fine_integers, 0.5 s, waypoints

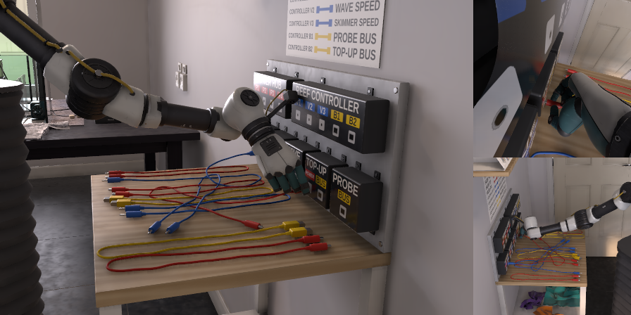R 366 -769 46, 36 -31 -88, -65 -76 1, 0, tips 12 37 105, 18 57 109, 6 45 63, -10 43 56, -22 42 51. Base. Camera -469 -1225 373, 77 58 -26, 60 -80 1
36582,-76936,4623,27124,-9911,6814,0,1160,3654,10513,1834,5684,10872,633,4465,6289,-1005,4327,5589,-2201,4211,5097,0,0,0

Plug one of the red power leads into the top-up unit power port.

37167,-77174,4822,27131,-9868,6870,922,1258,2920,10588,1718,6444,10800,631,4414,6544,-1010,4339,5727,-2183,4213,5253,3,-3,2
